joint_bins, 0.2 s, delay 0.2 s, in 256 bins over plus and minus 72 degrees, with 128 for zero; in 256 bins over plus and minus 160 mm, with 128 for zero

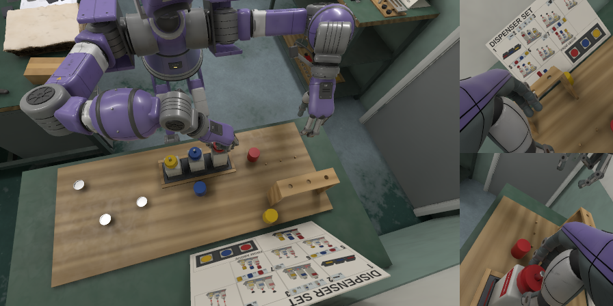R joints 131 25 -85 101 101 -60 -2, 468 77 158, 0 -1 -100, 20 98 -1, 34, tips 15 22 124, 24 71 126, 6 71 125, -10 41 64. L joints 151 78 -91 111 91 -79 24, 492 321 240, 0 0 -100, -98 19 0, 50, tips 15 -14 124, 24 -79 125, 6 -79 125, -10 -40 66. Torso joints 344. Base. Camera 767 -14 766, -39 17 -90, 26 96 7

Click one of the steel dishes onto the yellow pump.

135 122 123 134 112 113 180 49 128 128 128 128 128 128 128 128 128 128 128 127 128 128 128 128 128 128 128 133 128 128 128 128 128 128 128 128 128 128 128 128 129 128 128 128
